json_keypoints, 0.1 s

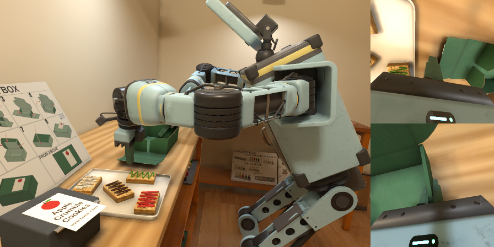R 551 -93 23, 60 -1 -80, -1 -100 1, 6. L 559 291 36, 5 -20 -98, -4 -98 20, 0. Base. Camera 288 994 326, 13 -97 -22, -99 -15 5
{"right": {"points": [479.3, -90.9, 119.6, 551.3, -79.5, 23.3, 550.9, -105.9, 23.5]}, "left": {"points": [552.5, 315.5, 153.3, 558.7, 281.6, 37.9, 559.4, 301.2, 33.9]}, "base": [0.0, 0.0, 0.000]}

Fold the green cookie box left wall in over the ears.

{"right": {"points": [478.8, -91.0, 113.8, 552.6, -79.7, 18.9, 552.3, -106.2, 19.2]}, "left": {"points": [554.6, 296.5, 134.1, 559.0, 268.1, 17.2, 559.7, 287.9, 14.1]}}
